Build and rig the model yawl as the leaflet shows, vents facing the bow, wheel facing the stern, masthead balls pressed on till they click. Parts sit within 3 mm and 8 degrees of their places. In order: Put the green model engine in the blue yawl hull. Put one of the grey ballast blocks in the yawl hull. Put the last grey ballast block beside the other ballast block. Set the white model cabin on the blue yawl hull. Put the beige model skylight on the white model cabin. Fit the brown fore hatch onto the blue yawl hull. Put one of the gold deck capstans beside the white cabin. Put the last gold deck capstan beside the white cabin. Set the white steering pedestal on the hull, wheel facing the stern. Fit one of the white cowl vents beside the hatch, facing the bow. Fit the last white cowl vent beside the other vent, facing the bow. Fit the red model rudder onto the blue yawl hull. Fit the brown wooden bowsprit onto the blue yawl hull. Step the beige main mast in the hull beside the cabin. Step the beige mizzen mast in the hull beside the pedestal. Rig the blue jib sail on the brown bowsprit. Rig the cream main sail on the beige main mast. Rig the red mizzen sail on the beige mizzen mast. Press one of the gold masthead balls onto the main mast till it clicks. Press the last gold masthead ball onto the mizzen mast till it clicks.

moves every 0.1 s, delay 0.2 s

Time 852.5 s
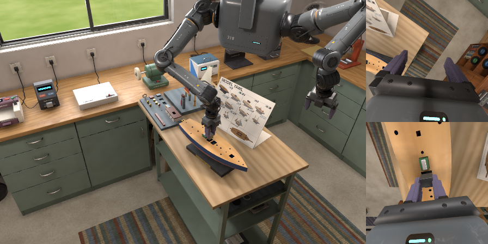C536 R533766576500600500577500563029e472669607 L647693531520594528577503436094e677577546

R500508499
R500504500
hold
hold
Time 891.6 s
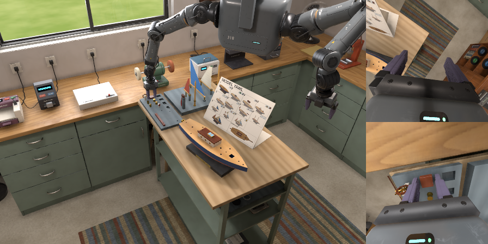C536 R438800725500600500589500546041e457664693 L647693531520594528577503436094e677577546

hold
hold
hold
hold
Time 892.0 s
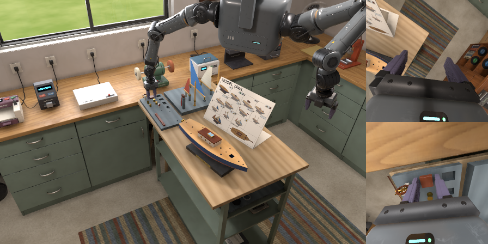C536 R438800725500600500589500546032e457664693 L647693531520594528577503436094e677577546

hold
hold
R499494500
R499487500
R499475500
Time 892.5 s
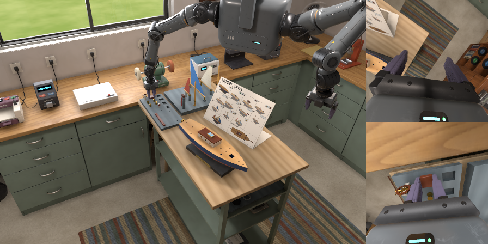C536 R438800725500600500589500546029e457664693 L647693531520594528577503436094e677577546

R503469496
R513475481
R525487464
R530492456500499500500
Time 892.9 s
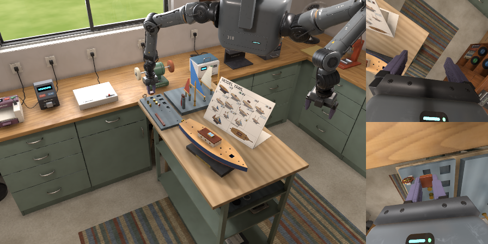C536 R439789723499600500589500546029e451652694 L647693531520594529577503436094e677577546

R530492457500498500500
R530492458500498499500
R531492457500498499500
R530492457
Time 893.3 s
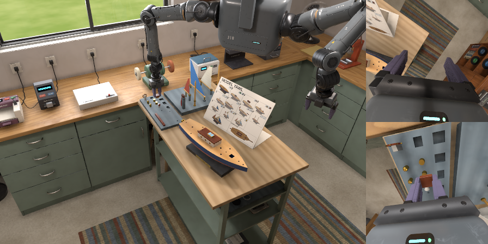C536 R450785707499600500588501547029e448641694 L647693531520594529577503436094e677577546

R530492458499499500500
R531491458
R531490459500499500500
R531490458500498500500
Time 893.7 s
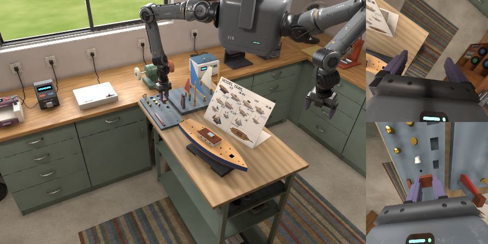C536 R465781685500600500587500550029e447637694 L647693531520594528577503436094e677577546

R531490459
R531489459500499500500
R532489459500499500500
R531489459500499500500
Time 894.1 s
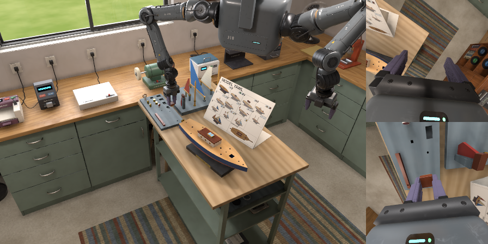C536 R479776667500600500586501551029e447639692 L647693531520594528577503436094e677577546

R531488460500498499500
R531488460
R532488460500499500500e499525468
R532488459
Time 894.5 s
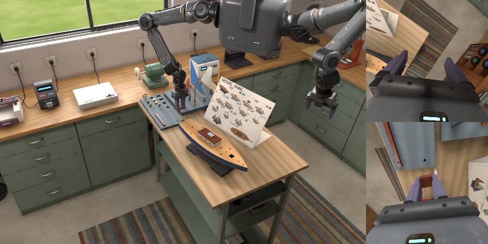C536 R492771649500600499584500554029e446647685 L647693531520594528577503436094e677577546

R531487459501498500500
R532488460501498500500
R532488459
R532488460501499500500e516527443
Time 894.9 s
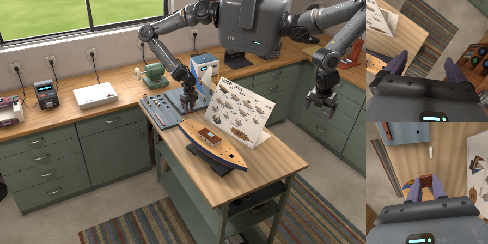C536 R506765631500600499583500555029e446658670 L647693531520594528577503436094e677577546

R531489460501498500500e519520437
R531490459500498500500e522512434
R531490459500498500500e524501430
R531490459e525488427
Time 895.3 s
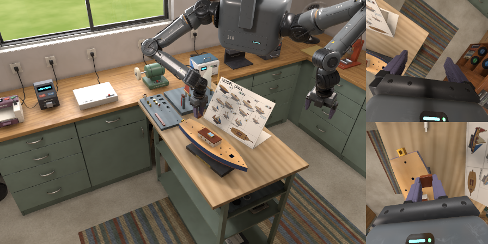C536 R518760615500600500582500557029e453670645 L647693531520594528577503436094e677577546

R530492458501498500500e528481430
R529494457e531476437
R529495457500498500500e534475445
R529498455500498500500e535483457
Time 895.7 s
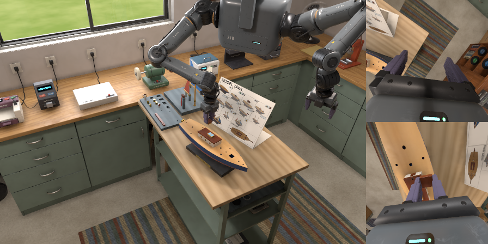C536 R533756594500600500580500560029e463666614 L647693531520594528577503436094e677577546

R528501455500498500500e534495470
R526503455499497500500e533499477
R525506455499497500500e535500479
R524510454
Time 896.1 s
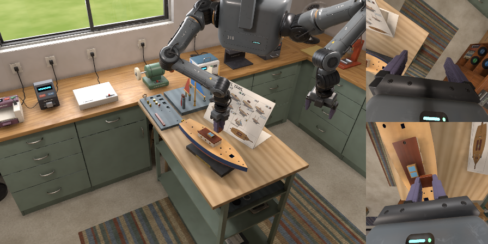C536 R545756574500600500578500562029e479659594 L647693531520594528577503436094e677577546

R523513455
R520514459
R515515464
R510513474
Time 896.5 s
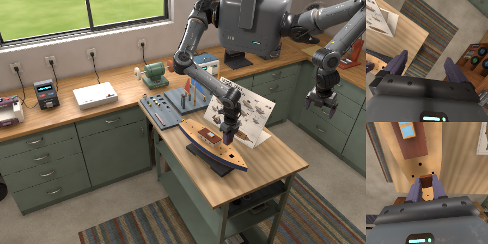C536 R555760556500600500577500564029e495660586 L647693531520594528577503436094e677577546

R505509486
R502505494
hold
hold
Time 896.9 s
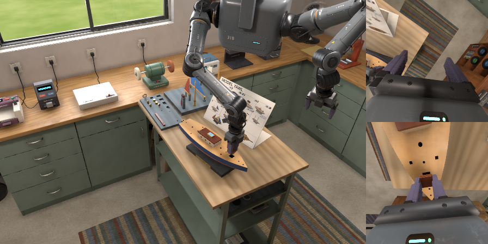C536 R559766544500600500577501563029e507662583 L647693531520594528577503436094e677577546

hold
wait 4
R500504500
R500507500
R500509501
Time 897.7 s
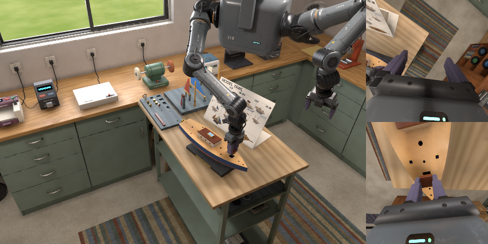C536 R560766544500600499577501564029e508662583 L647693531520594528577503436094e677577546

R500510500
R500509500
R500507500
hold
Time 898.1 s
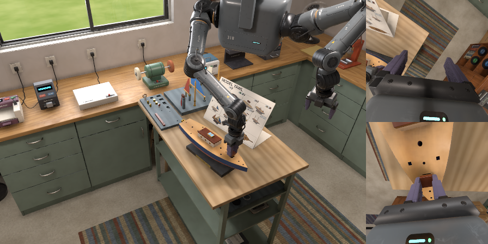C536 R560769544500600499577501564029e510664584 L647693531520594528577503436094e677577546

hold
hold
R500502500
R500504500500500500512
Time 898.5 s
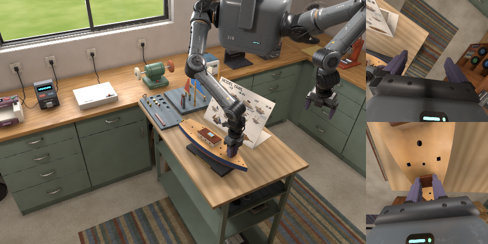C536 R560771544500600499577501564029e510665584 L647693531520594528577503436094e677577546

hold
hold
hold
hold
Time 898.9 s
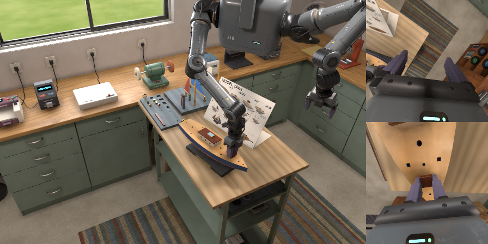C536 R560772544500600499577501564029e511665584 L647693531520594528577503436094e677577546

hold
R500499500
R500494500
R499487501
R495480508
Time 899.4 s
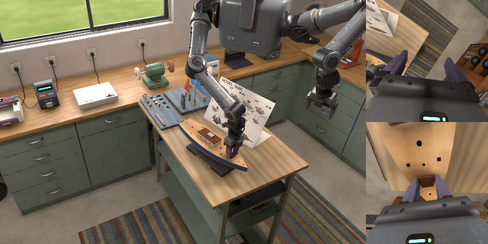C536 R560772544500600499577501564041e511665584 L647693531520594528577503436094e677577546

R488476516501500500491
R480478528501501500500
R473481538500503500500
R470485543500503500500
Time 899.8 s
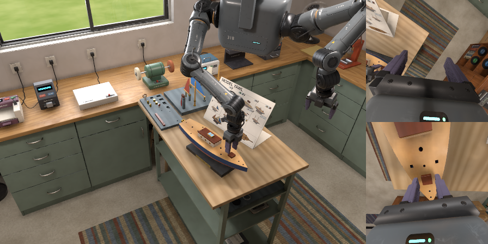C536 R557764547500600500577500564041e503662584 L647693531520594529577503436094e677577546

R468488544501503500500
R467491544501503500500e457495524
R466494543500502500500e459494526
R466498543500502500500e461496530
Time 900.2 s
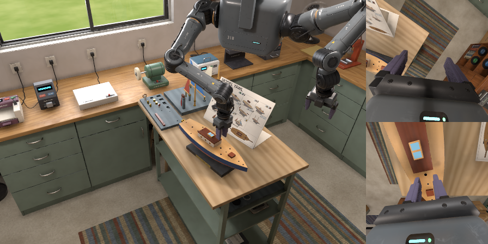C536 R545757565500600499580501560032e482661593 L647693531520594529577503436094e677577546

R466501543501503500500
R466504543
R466507542500502500500
R466510542500503500500
